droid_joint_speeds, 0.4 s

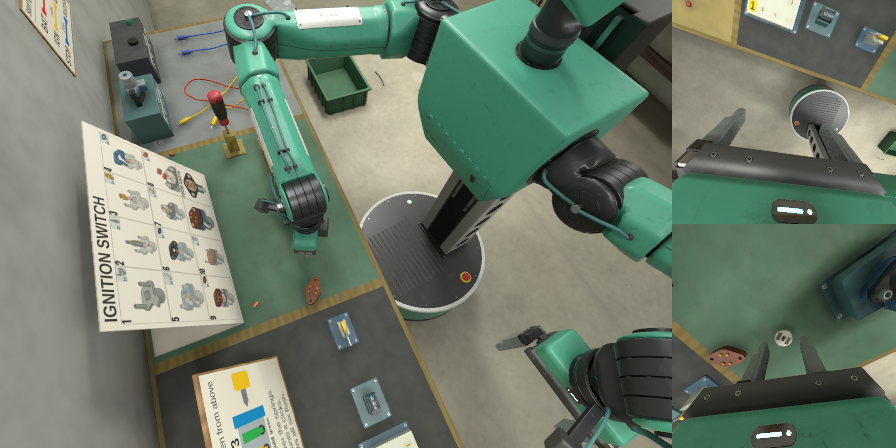R joints 95 20 -100 103 92 -81 115, 520 -4 41, 0 0 -100, -54 -84 0, 45. L joints 9 106 14 126 116 -99 38, 372 423 255, 0 0 -100, 0 -100 0, 110. Torso joints 574. Base. Camera 631 279 765, -24 -37 -90, -87 49 3

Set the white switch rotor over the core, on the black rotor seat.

[-0.01, 0.00, -0.01, 0.00, -0.02, 0.01, 0.00, 0.59, 0.00, 0.00, 0.00, 0.00, 0.00, 0.00, 0.00, 0.00, 0.000, 0.000, 0.000, 0.000]
